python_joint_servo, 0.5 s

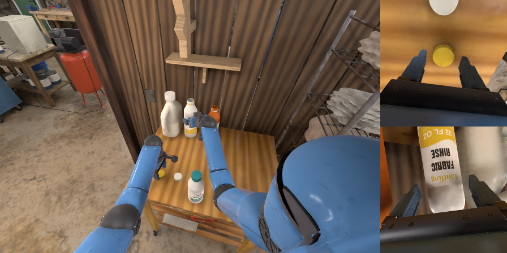R joints 21 23 88 12 -55 -13, 719 -419 1013, 83 -14 -54, 16 99 0, 94. L joints -35 46 44 0 -89 75, 571 -134 884, 0 0 -100, -64 77 0, 64. Torso joints 711. Camera 101 -42 1641, 62 -36 -69, -50 -86 0
right.servo_j([0.364, 0.401, 1.535, 0.205, -0.955, -0.230])
right.gripper.move(0.094)
left.servo_j([-0.619, 0.799, 0.761, 0.001, -1.559, 1.314])
left.gripper.move(0.064)
torso.move(0.711)

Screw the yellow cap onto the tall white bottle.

right.servo_j([0.346, 0.532, 1.320, 0.199, -0.870, -0.230])
left.servo_j([-0.620, 0.819, 0.660, 0.002, -1.477, 1.315])
